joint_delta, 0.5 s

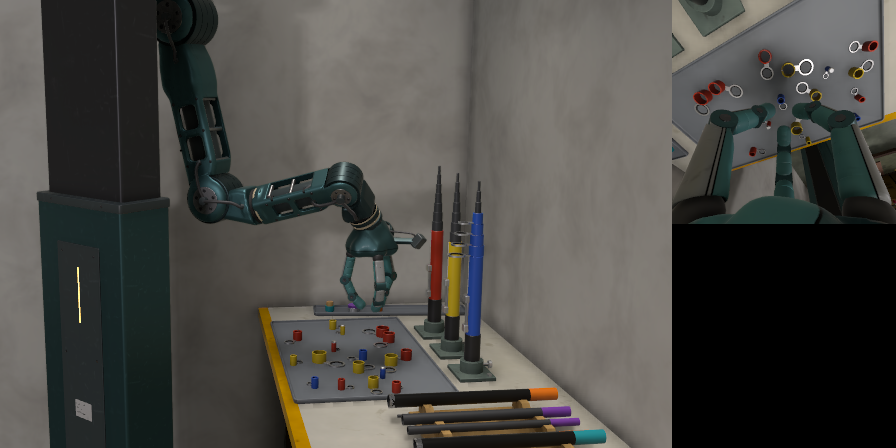R joints 74 5 101 36 -86 117, 243 -333 122, 0 -4 -100, -99 14 -1, 25, tips 0 -21 153, 18 10 152, -18 11 152. Torso joints 734. Base. Camera -1062 -1232 548, 79 59 -17, 61 -80 1

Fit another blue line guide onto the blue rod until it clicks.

R501477395508601454501t500500500i500500500m499500500 B500500500
